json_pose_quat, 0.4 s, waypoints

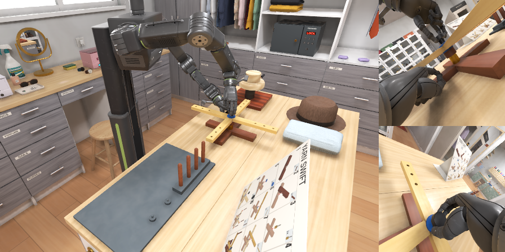R 519 -134 118, 0 0 -100, 12 -99 0, 30, tips 12 18 105, 19 61 105, 5 60 105, -8 35 48, -18 35 43. L 506 -29 -2, 29 -41 -86, -69 54 -49, 0, tips 28 -66 79, 24 -92 102, 4 -33 54, -8 -32 49, -18 -32 46. Base. Camera 499 -1090 629, -16 83 -54, 98 18 -1
{"right": {"position": [0.519, -0.134, 0.118], "rotation": [0.001, 0.998, 0.058, 0.001], "gripper": 0.030, "thumb": [0.012, 0.018, 0.105], "index": [0.019, 0.061, 0.105], "middle": [0.005, 0.060, 0.105], "ring": [-0.008, 0.035, 0.048], "little": [-0.018, 0.035, 0.043]}, "left": {"position": [0.506, -0.029, -0.002], "rotation": [0.049, -0.406, 0.876, -0.255], "gripper": 0.000, "thumb": [0.028, -0.066, 0.079], "index": [0.024, -0.092, 0.102], "middle": [0.004, -0.033, 0.054], "ring": [-0.008, -0.032, 0.049], "little": [-0.018, -0.032, 0.046]}, "base": [0.000, 0.000, 0.000]}

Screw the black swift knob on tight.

{"right": {"position": [0.520, -0.134, 0.117], "rotation": [0.001, 0.896, 0.444, 0.000], "gripper": 0.036, "thumb": [0.012, 0.014, 0.105], "index": [0.020, 0.064, 0.105], "middle": [0.005, 0.064, 0.106], "ring": [-0.008, 0.034, 0.048], "little": [-0.018, 0.033, 0.043]}, "left": {"position": [0.506, -0.027, -0.007], "rotation": [0.047, -0.409, 0.878, -0.246], "index": [0.021, -0.079, 0.106], "ring": [-0.008, -0.032, 0.050]}}
